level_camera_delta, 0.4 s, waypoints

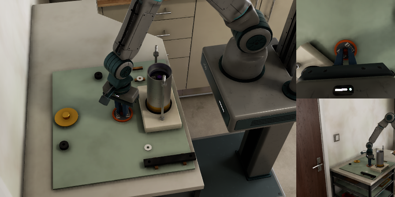R -87 1031 818, 0 100 0, -90 0 44, 13. Base. Camera 1059, 0 76 65, 100 0 0

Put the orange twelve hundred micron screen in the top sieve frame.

R501456500500500500487 B500500500
